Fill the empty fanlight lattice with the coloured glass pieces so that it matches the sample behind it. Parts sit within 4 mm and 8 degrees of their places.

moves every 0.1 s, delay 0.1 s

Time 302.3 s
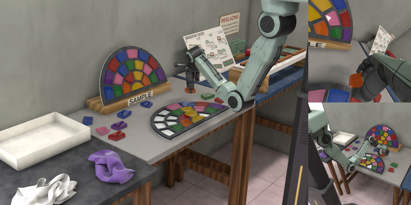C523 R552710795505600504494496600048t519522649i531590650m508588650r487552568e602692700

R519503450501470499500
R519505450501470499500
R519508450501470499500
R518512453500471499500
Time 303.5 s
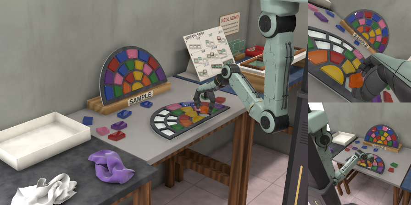C523 R565721758501599511426494567048t519522649i531590650m508588650r487552568e627696663

R500501500
R500505500
R500510499499499500500
R500510499
R500506500
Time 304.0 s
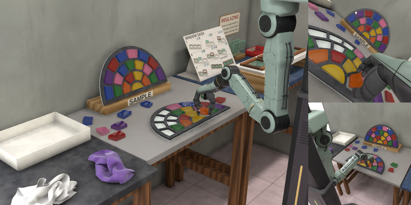C523 R565725758501600510426495567048t519522649i531590650m508588650r487552568e627695663

R500502499498500502500t502514498i499493499
R500501499496500504500
R500500501493500504500
R501500503491500503500
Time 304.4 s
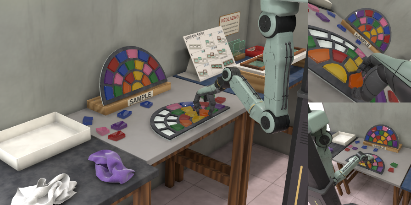C523 R565726757498600507426494567048t520522649i531590650m508588650r487552568e626695662

R501500502494500502500
hold
hold
hold
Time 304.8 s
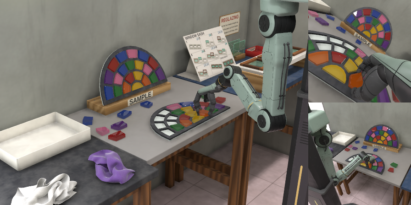C523 R565726758495600499426497567048t520522649i531590650m508588650r487552568e624696666

hold
R500501500t501511498i499494499m500496499
Rt500504500i500498500m500498500
R500501499t500499500i500501500m500501500
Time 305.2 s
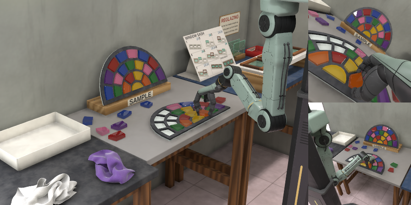C523 R565726758495600499426497567048t520522649i531590650m508588650r487552568e624696666

R499499499
R499495499i500501500m500501500
R500490500t500499500i500501500m500501500
R500486500t500497500i500503500m500504500r500500501
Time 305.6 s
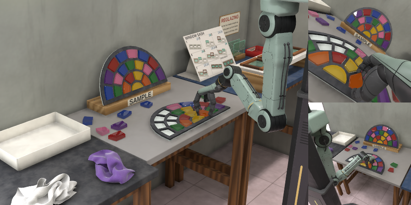C523 R565725757495600499426497567051t520521649i531591650m508589650r487552568e624696666

R499483501499499500500t500494500i500507500m500508500r500498505
R492482503499494499500t500492500i500509500m500510500r500499506
R484483507500487499500t500491500i500509500m500510500r500499506
R474488511501479499500i500505500r500499506
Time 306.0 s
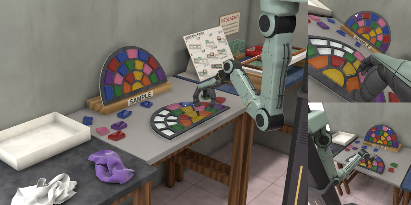C523 R563718758495600498424498564063t520515649i531598650m508597650r487550572e622696671

R466492514501473499500r500498505
R461496516501469498500t500499500r500498504
R459499516501468499500
R464500514501472500500
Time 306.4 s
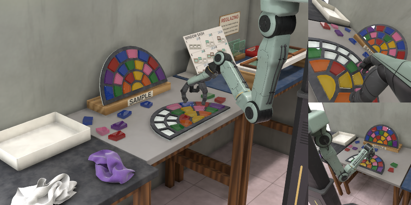C523 R550715764499600499405499530075t520509649i531602650m508603650r487549578e613695690

R472500511501477500500r500500501
R482500507501485500500
R489500504500491501500
R495501502500496501500
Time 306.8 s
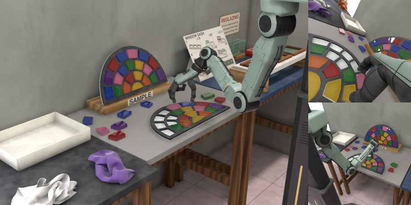C523 R537715769500600500400500494075t520509649i531602650m508603650r487548580e604690707

hold
hold
hold
B504500500
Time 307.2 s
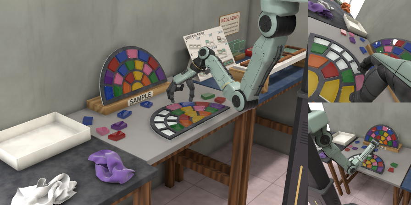C523 R536715770500600500400500492075t520509649i531602650m508603650r487548580e603690707

B515500500
B529500500
B537500500
B537500500
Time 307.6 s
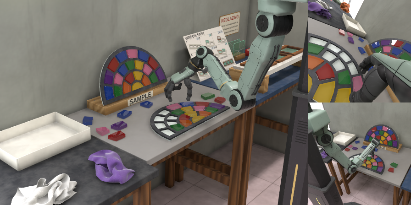C523 R531714773499600500400499492075t520509649i531602650m508603650r487548580e598690710

B529500500
B515500500
hold
hold
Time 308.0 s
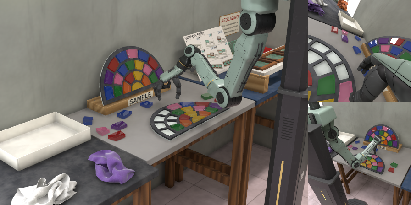C523 R519715780500600500400500492075t520509649i531602650m508603650r487548580e587690717

hold
hold
R494501503500496500500
R490499504500492500500
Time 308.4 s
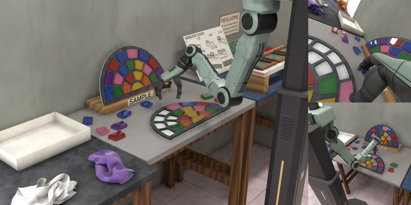C523 R520715780500600500400500492075t520509649i531602650m508603650r487548580e588690717

R484499506500487500500
R478500509500482500500
R473501512500479500500
R471501512500477500500
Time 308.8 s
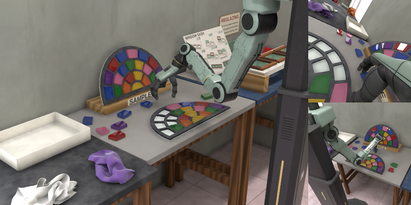C523 R513715782500600500404500473075t520509649i531602650m508603650r487548580e581685725

R472501511500478500500
R475502510500480500500
R477503510500482500500
R478505509501484500500
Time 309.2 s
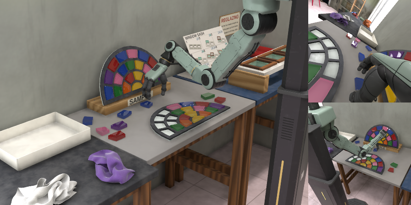C523 R501716788501600499418500442075t520509649i531602650m508603650r487548580e569673739

R481507508501485501500
R485507506500487501500
R489507505500492500500
R494507503501496500500
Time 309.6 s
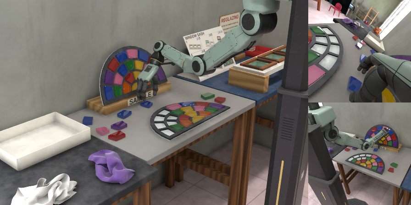C523 R492719792500600499435500424075t520509649i531602650m508603650r487548580e557657750

R498506501501498501500
R499503500
R500501500500500500500
R500500500
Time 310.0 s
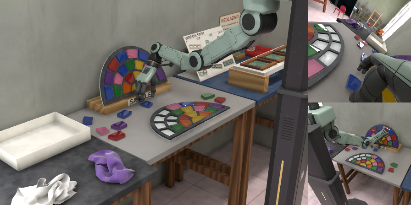C523 R491721792500600500438500422075t520509649i531602650m508603650r487548580e557656750

hold
hold
R501511500t500503500i500497500m501497500
R501521500t500507500i500494500m501493500
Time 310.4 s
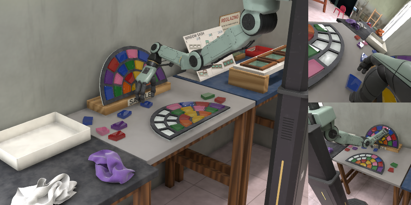C523 R491723792500600500438500422074t520510649i531602650m508603650r487548580e556656751

R500519501t500510500i500491500m500490500
R500511501t500511500i500490500m500489500
R500505500t500510500i500489500m500489500
Rt500510500i500489500m500493500
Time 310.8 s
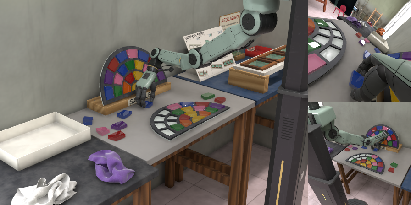C523 R491729792500600500438500422053t520520649i531592650m508591650r487548580e556654752

Rt500508500i500494500m500495500
Rt500500499i500499499m500498499
Rt500505499i499496499m500496499r500500498
R500497500t501511498i499494499m500494498r500500496
R500493500t501513498i499493499
